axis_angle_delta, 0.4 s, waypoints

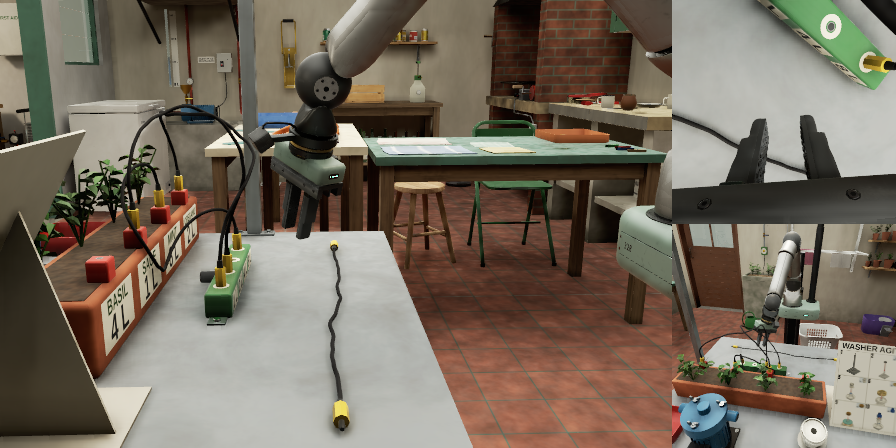R 616 -99 90, 19 -23 -95, 63 -72 30, 26. Base. Camera 579 821 316, -2 -97 -24, -100 3 -1

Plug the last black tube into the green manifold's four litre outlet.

position: -2.3 -6.0 -1.2; rotation: -0.54 0.63 0.55 26.9
base: 0.0 0.0 0.0
